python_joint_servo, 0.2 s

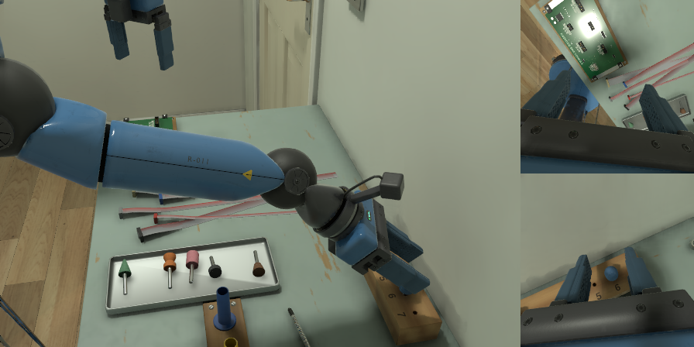R joints 42 10 64 -31 -25 -142, 463 -627 93, 42 -67 -61, -85 -53 0, 47. L joints -33 26 82 0 -106 -139, 508 -60 236, 2 -1 -100, 15 -99 2, 94. Torso joints 845. Base. Camera -34 -754 596, 63 50 -59, 61 -79 0
right.servo_j([0.734, 0.169, 1.109, -0.538, -0.444, -2.472])
right.gripper.move(0.047)
left.servo_j([-0.571, 0.449, 1.429, 0.001, -1.856, -2.422])
left.gripper.move(0.094)
torso.move(0.845)
base.move(0.000, 0.000, 0.000)

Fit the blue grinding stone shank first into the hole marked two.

right.servo_j([0.735, 0.205, 0.995, -0.635, -0.378, -2.367])
right.gripper.move(0.046)
left.servo_j([-0.571, 0.447, 1.432, 0.001, -1.857, -2.422])
base.move(0.000, 0.000, 0.001)
